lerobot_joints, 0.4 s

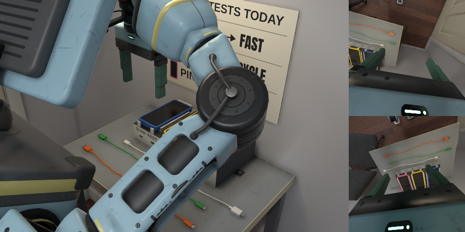R joints 152 17 -75 87 -61 113 -97, 434 -53 1155, 0 0 -100, 6 100 0, 97. L joints 17 136 44 97 137 -101 36, 416 311 1173, 0 0 -100, 0 100 0, 110. Torso joints 330. Base. Camera -10 -540 1476, 63 57 -52, 67 -74 0
{"right_j1.pos": 151.5, "right_j2.pos": 16.9, "right_j3.pos": -74.8, "right_j4.pos": 86.7, "right_j5.pos": -61.0, "right_j6.pos": 113.1, "right_j7.pos": -96.7, "right_grip.pos": 88, "left_j1.pos": 17.0, "left_j2.pos": 135.7, "left_j3.pos": 44.1, "left_j4.pos": 97.0, "left_j5.pos": 137.1, "left_j6.pos": -101.2, "left_j7.pos": 36.2, "left_grip.pos": 100, "t1.pos": 330.0, "forward.pos": 0.0, "left.pos": 0.0, "turn_left.pos": 0.0}

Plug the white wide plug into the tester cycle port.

{"right_j1.pos": 153.9, "right_j2.pos": 25.6, "right_j3.pos": -81.6, "right_j4.pos": 91.8, "right_j5.pos": -59.2, "right_j6.pos": 109.5, "right_j7.pos": -88.4, "right_grip.pos": 75, "left_j1.pos": 17.1, "left_j2.pos": 135.7, "left_j3.pos": 44.1, "left_j4.pos": 96.9, "left_j5.pos": 137.2, "left_j6.pos": -101.3, "left_j7.pos": 36.2, "left_grip.pos": 100, "t1.pos": 329.3, "forward.pos": -0.2, "left.pos": 0.1, "turn_left.pos": 0.0}
